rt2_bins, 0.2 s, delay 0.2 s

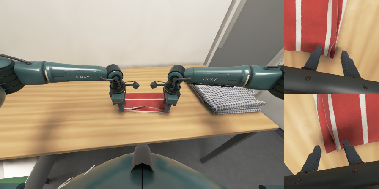R 466 -129 866, 5 4 -100, 100 -3 5, 51. L 467 106 866, 3 -4 -100, -100 3 -3, 44. Base. Head 0 43. Camera 112 0 1285, 73 0 -68, 0 -100 0

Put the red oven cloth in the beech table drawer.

0 128 128 127 128 128 128 137 128 128 127 128 128 128 152 128 128 128 128 128
